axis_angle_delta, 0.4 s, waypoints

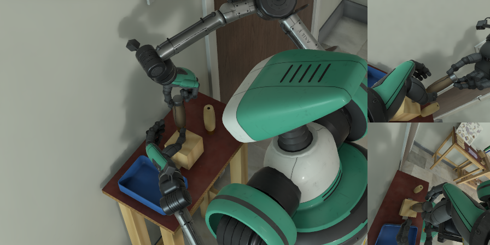R 470 -51 253, 5 16 -99, -27 -95 -17, 33, tips 15 23 125, 24 71 125, 6 71 125, -10 40 66, -21 39 60. L 462 1 189, 19 -98 0, -98 -19 -1, 48, tips 15 -15 124, 21 -78 126, 4 -79 125, -12 -79 122, -27 -81 109. Base. Camera -262 740 1493, 42 -46 -78, -80 -59 -9

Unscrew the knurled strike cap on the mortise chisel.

right position: 0.0 0.0 0.0; rotation: -0.01 0.08 1.00 7.1; gripper: 1.0; thumb: 0.0 0.7 0.0; index: 0.0 -0.5 0.0; middle: 0.0 -0.6 0.0; ring: 0.0 0.0 0.0; little: 0.0 0.0 0.0
left position: 0.0 0.0 0.0; gripper: 4.8; thumb: 0.0 0.0 0.0; index: 0.0 0.0 0.0; middle: 0.0 -0.1 0.0; ring: 0.0 0.0 0.0; little: 0.0 0.0 0.0
base: 0.0 0.0 0.0
